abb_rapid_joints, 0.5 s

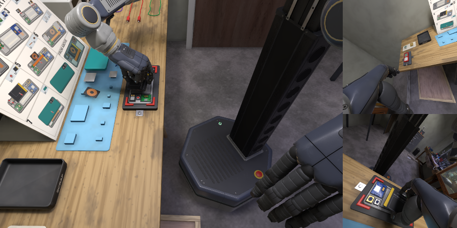R joints 37 62 -78 81 96 -104 -100, 398 -128 894, 0 0 -100, -83 56 0, 35, tips 15 13 124, 15 80 125, 6 45 63, -10 42 56, -22 42 51. L joints -95 -66 145 125 80 -114 19, 334 358 1117, 0 0 -100, -100 0 0, 96, tips 15 12 123, 21 -106 124, 4 -106 125, -13 -107 122, -28 -104 102. Torso joints 588. Base. Camera 536 389 1420, -26 -53 -81, -89 45 -1
T_ROB_R: MoveAbsJ [36.8,61.7,-78.3,80.8,96.4,-104.0,-99.7], vmax, fine, tool0;
T_ROB_R: g_MoveTo 34.7;
T_ROB_R: Set_thumb [14.9,12.9,124.2];
T_ROB_R: Set_index [14.6,80.5,125.1];
T_ROB_R: Set_middle [6.5,44.8,63.0];
T_ROB_R: Set_ring [-10.3,42.0,56.2];
T_ROB_R: Set_little [-21.9,41.8,50.7];
T_ROB_L: MoveAbsJ [-94.8,-66.5,144.7,124.6,79.5,-113.7,18.7], vmax, fine, tool0;
T_ROB_L: g_MoveTo 96.0;
T_ROB_L: Set_thumb [15.0,12.0,123.1];
T_ROB_L: Set_index [21.1,-105.7,124.2];
T_ROB_L: Set_middle [4.0,-106.2,125.3];
T_ROB_L: Set_ring [-12.6,-106.9,121.5];
T_ROB_L: Set_little [-28.2,-104.4,102.2];
Set_torso [588.3];
Set_base [0.0,0.0,0.0];

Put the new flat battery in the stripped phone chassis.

T_ROB_R: MoveAbsJ [35.9,65.2,-84.4,80.5,100.0,-102.5,-104.9], vmax, fine, tool0;
T_ROB_R: g_MoveTo 19.5;
T_ROB_R: Set_thumb [15.4,28.0,122.4];
T_ROB_R: Set_index [16.1,65.0,123.3];
T_ROB_R: Set_middle [6.5,44.8,62.9];
T_ROB_R: Set_ring [-10.1,41.8,56.4];
T_ROB_R: Set_little [-21.2,41.0,51.3];
T_ROB_L: MoveAbsJ [-94.8,-66.4,144.7,124.6,79.5,-113.6,18.6], vmax, fine, tool0;
